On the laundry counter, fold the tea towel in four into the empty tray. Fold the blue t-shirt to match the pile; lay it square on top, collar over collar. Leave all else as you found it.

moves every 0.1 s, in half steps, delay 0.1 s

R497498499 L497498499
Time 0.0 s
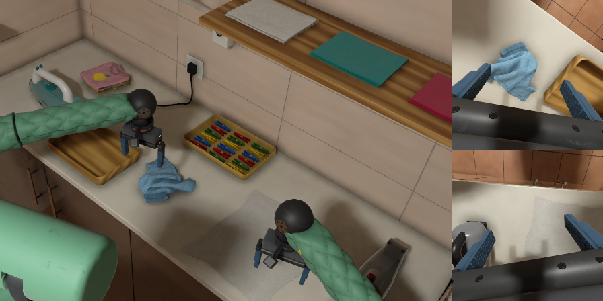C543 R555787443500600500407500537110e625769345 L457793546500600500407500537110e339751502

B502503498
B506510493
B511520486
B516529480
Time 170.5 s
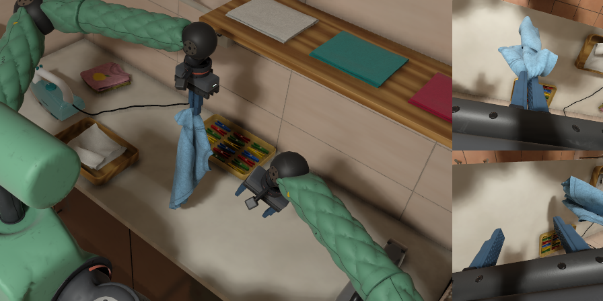C543 R534758475475591534418462542058e594703339 L496724524500600500422500563004e382689574

R464514522502504487500e506474553 L504496512
R458518527504506486500 L508496514
R454520532505508484500 L511498517
R453522535506508481500 L511498517
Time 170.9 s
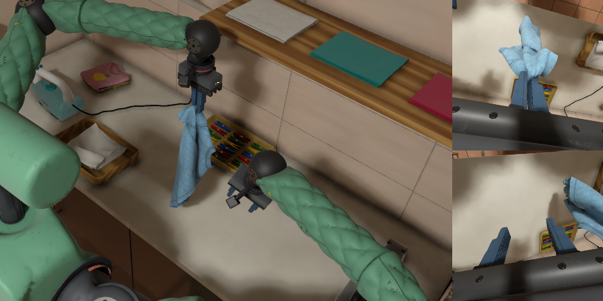C543 R526762481486592537416469545058e595697352 L498724527500600500422500563004e383690574

R453524535505508479500 L510496515
R451524536505508479500e498468606 L510496515
R452522537506508481500e493470609 L510498515
R451522536506508481500e488476613 L508498514
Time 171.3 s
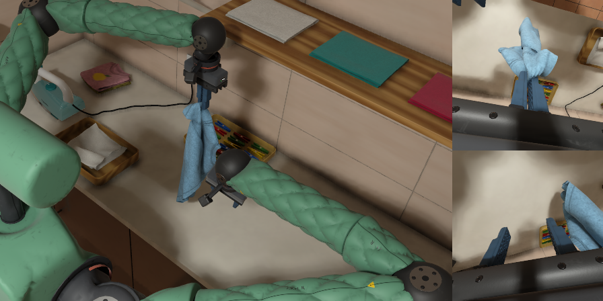C543 R517768489502591540415480550058e594689373 L502724531500600500422500563004e385690574

R454522536506508481500 L508496514
R455522538507510480500 L509496513
R456522540512510480500 L509498513e515502499
R456520540514508479500 L508496514
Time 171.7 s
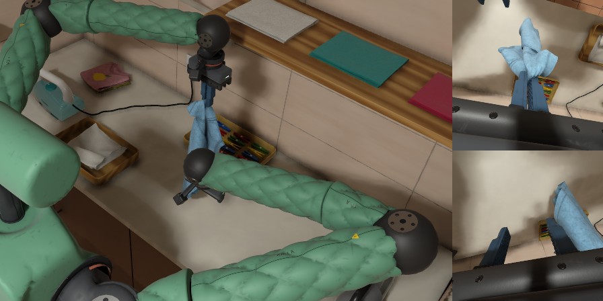C543 R507774498519587545417490555058e589686399 L504724534500600500422500563004e386690574

R456520540514508479500 L507496512
R457520542514510479500e459504622 L508498511
R462518539513510482500e455506611 L507498510
R464516535513508482500 L507496508
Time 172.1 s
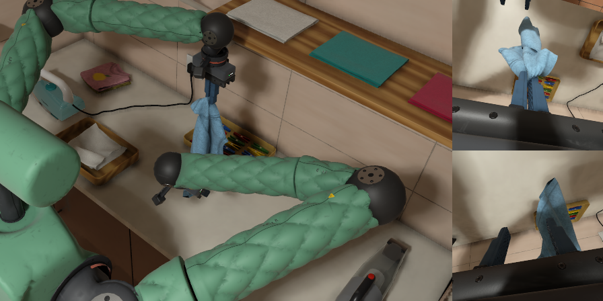C543 R498779508535578551420496560058e580685425 L506724537500600500422500563004e388690574

R471512527510506485500 L505496504
R476508520508504489500 L505496502
R486504512505502493500 L504496500
R492502507504502495500
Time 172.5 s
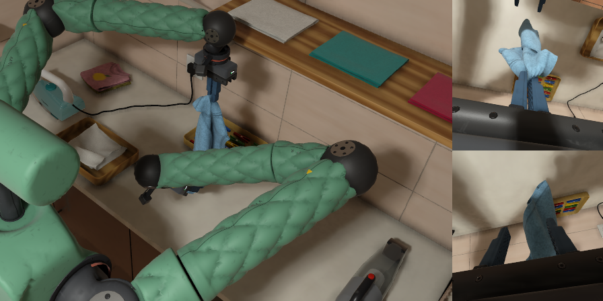C543 R493781513543572555422500562058e573687439 L507724539500600500422500563004e388690574

hold
hold
hold
hold
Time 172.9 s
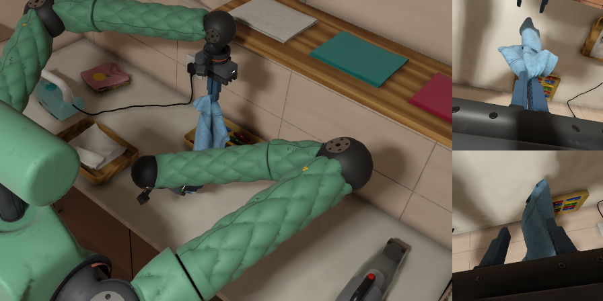C543 R493782514544571555422500563058e572687440 L507724539500600500422500563004e388690574

hold
R502500495 L503498496
hold
L502496495
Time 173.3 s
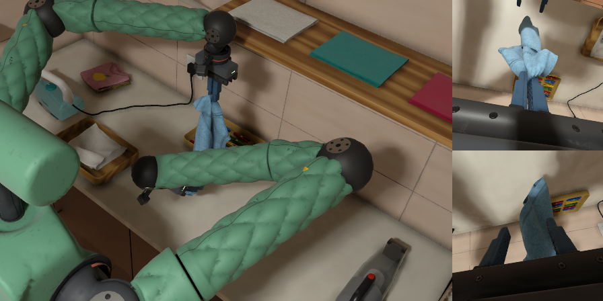C543 R493782513544571555422500563058e573687440 L508724539500600500422500563004e388690574

hold
hold
hold
hold
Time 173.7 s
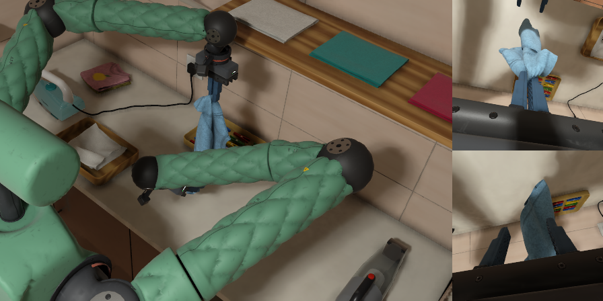C543 R493782513544571555422500563058e572687440 L508724539500600500422500563004e389690574

hold
hold
hold
hold
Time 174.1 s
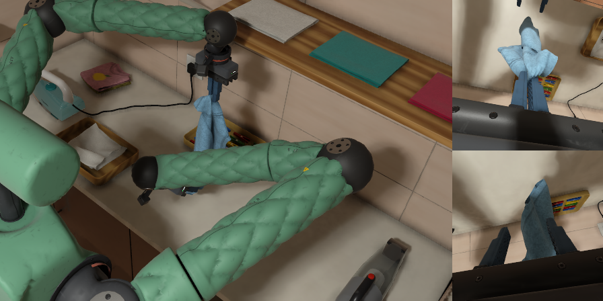C543 R493782513544571555422500563058e572687440 L508724539500600500422500563004e389690574

hold
R496500502
R495504507
R494512515
R494518519
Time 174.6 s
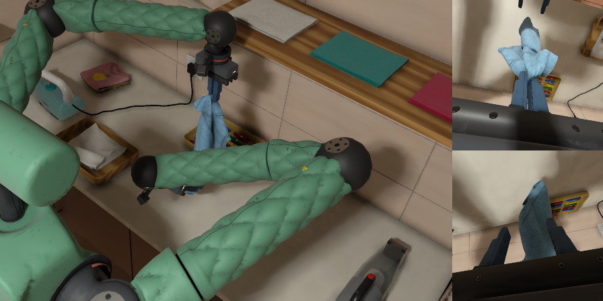C543 R493784515544571555422500563058e572689442 L508724539500600500422500563004e389690574

R500520521
R504520520
R509522516
R513522516
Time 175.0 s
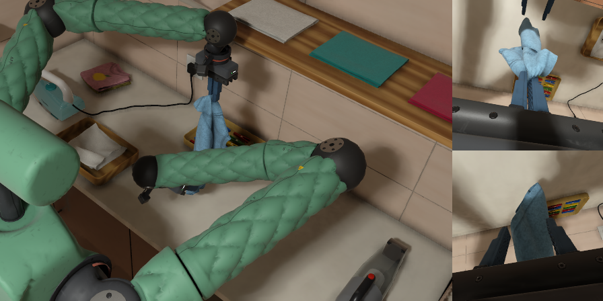C543 R493789520544571555422500563058e571693445 L508724539500600500422500563004e389690574

R513522516
R513522516
R511516512
R507506505
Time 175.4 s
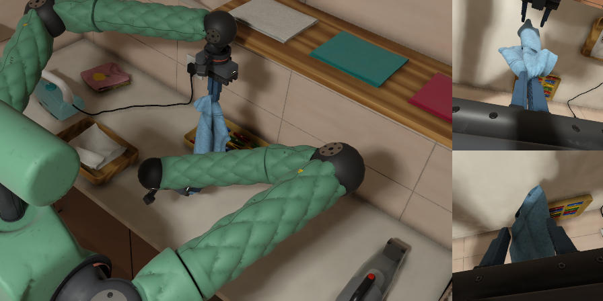C543 R496794524544571555422500563058e572696446 L508724539500600500422500563004e389690574

R503502501
hold
hold
hold
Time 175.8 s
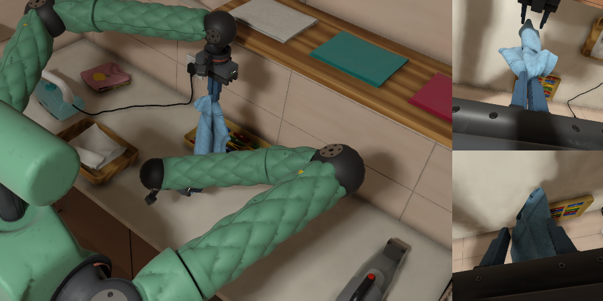C543 R497795525544571555422500563058e572697446 L508724539500600500422500563004e389690574

R501496497
R501496497500500500460
R501498497500500500460
R498498496500500500460
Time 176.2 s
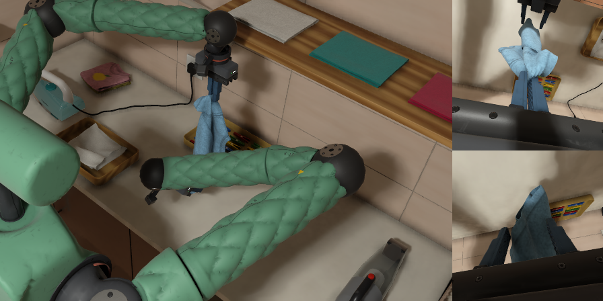C543 R497794525544571555422500563038e572697446 L508724539500600500422500563004e389690574

R498496496500500500461
hold
R501498497
hold
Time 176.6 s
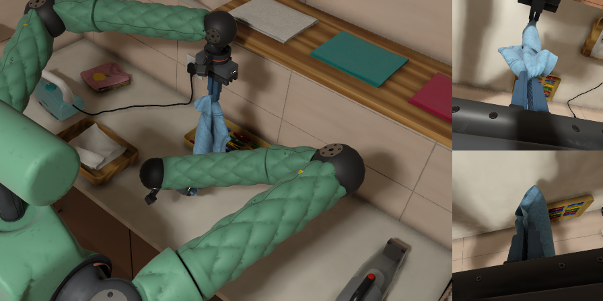C543 R497794525544571555422500563003e572696446 L508724539500600500422500563004e389690574

hold
hold
hold
hold
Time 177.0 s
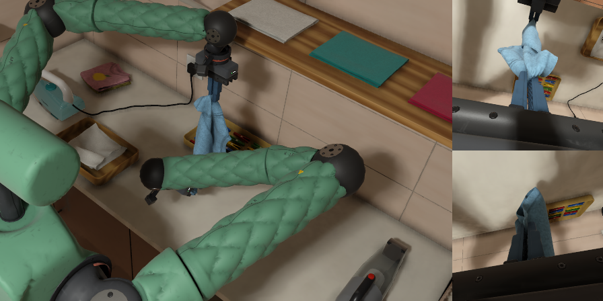C543 R497794525544571555422500563003e572697446 L508724539500600500422500563004e389690574

hold
R496496497 L499498498
R491496496498500501500 L498498501
R485494497496500502500 L494500506502500499500
R479492495496500505500 L491500509
R472492495494500506500e489500513 L488500516502500499500
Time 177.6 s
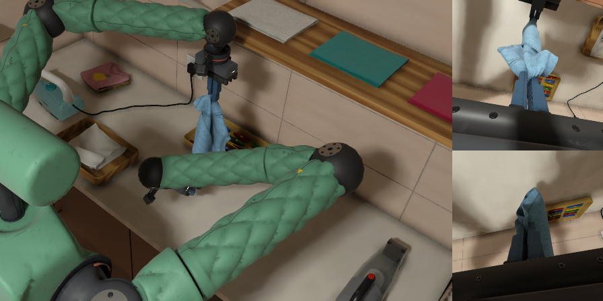C543 R494794525543572554422500563003e571696447 L507725540501600500422500563004e387691574

R465490494494500506500 L486502521504500498500
R457486496492500507500 L482504526504498498500
R450484495489500508500 L481506528504500498500
R446480497487500509500 L480506534505500497500
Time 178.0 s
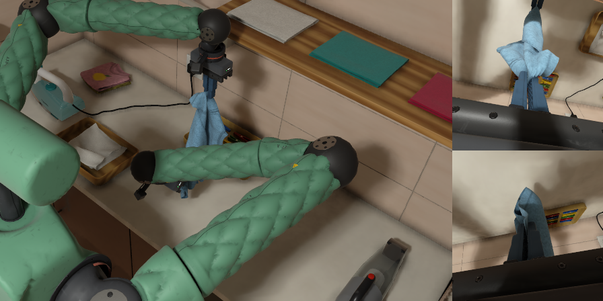C543 R486792524540577549422500563003e566694452 L504726546502600502422500563004e381692575

R444478498490500510500 L478506535505500497500
R444476496488500511500 L477506537505500497500e473514505
R444474496488500511500 L477506537505500497500e471514505
R445470500488500511500 L476506536504500495500e471516505
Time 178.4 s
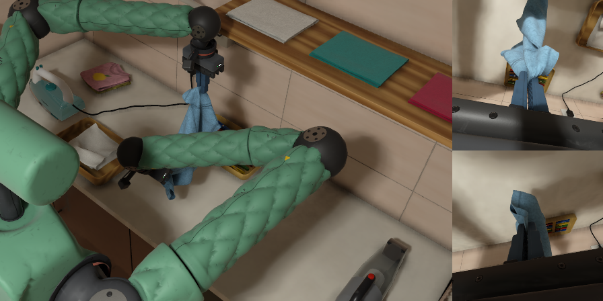C543 R474787524534585541422500563003e561693457 L499728555504600506422500563004e374694576

R445468500488500511500 L477506537504500495500
R446466502488500511500 L477506537505500497500
R450464504487500509500 L477506537505500497500
R452462508487500509500 L479506536505500497500
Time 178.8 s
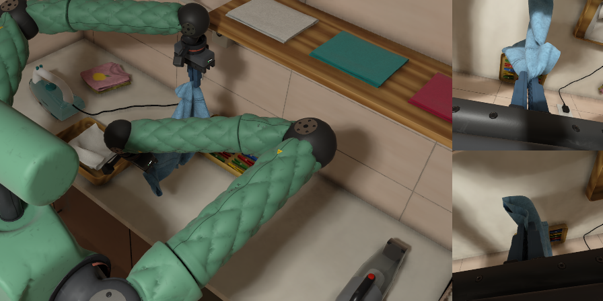C543 R462781525527591533422500563003e556691462 L493730564507599509422500563004e366697577

R453460510488500511500 L477506537505498497500
R455460509488500511500 L477508537505498497500
R457458509488500511500 L478506535504500495500
R458456511488500511500e480500518 L478506535e476514502
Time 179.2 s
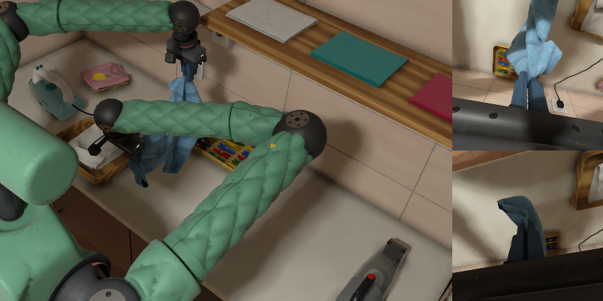C543 R451773528520595524422500563003e552690466 L488733573510599513422500563004e358700577

R457454514488500511500 L476506536505500497500e478514501
R461454516490500510500 L478504535505500497500e478514501
R465454519490500510500 L478506535505500497500e482516501
R468454520489500508500 L480506534505500497500e482516501
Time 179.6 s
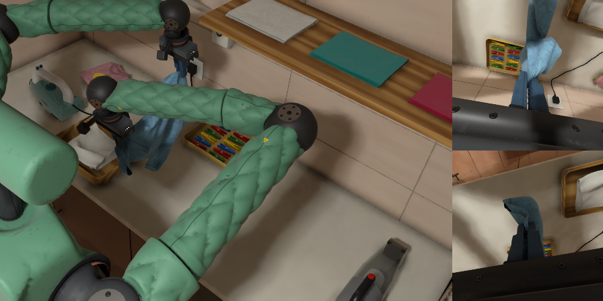C543 R443763532512598515422500563003e547689469 L483735582512598515422500563004e351702577

R468454520487500509500 L480506534505500497500e482518501
R470456521490500510500 L479504532503500496500e482518501
R474460519491500509500 L481504528503500496500e487516500
R479464516492500507500 L486502524504500498500e491512500
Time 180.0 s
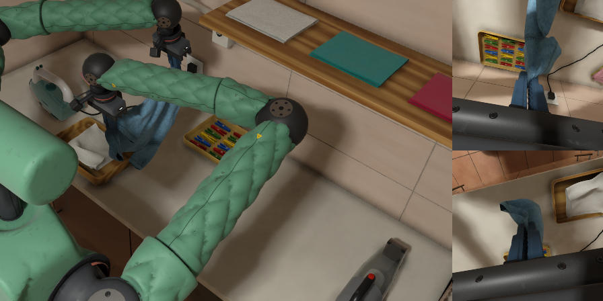C543 R436754537505600506422500563003e542688473 L478737590515597518422500563004e346704576

R484468513494500506500 L488502520504500498500
R488474511496500505500 L491500514
R490480507496500505500 L493500508502500499500
R493486504 L496498505
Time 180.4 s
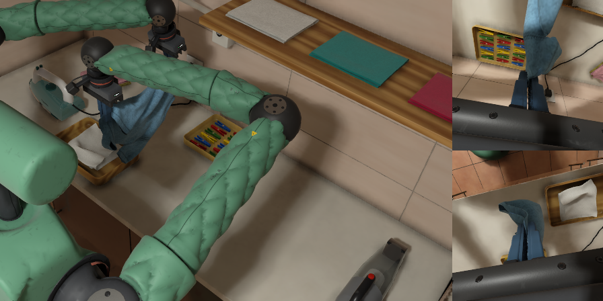C543 R432748541501600501422500563003e539689475 L476738595516597519422500563004e343705576

R496490502 L498498501
L499496498
hold
hold
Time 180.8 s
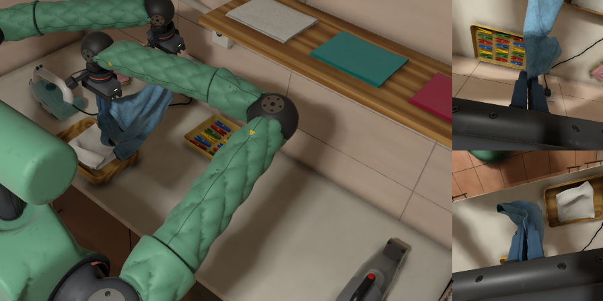C543 R431747542500600500422500563003e539689475 L475738596516597520422500563004e342705576

hold
hold
hold
hold
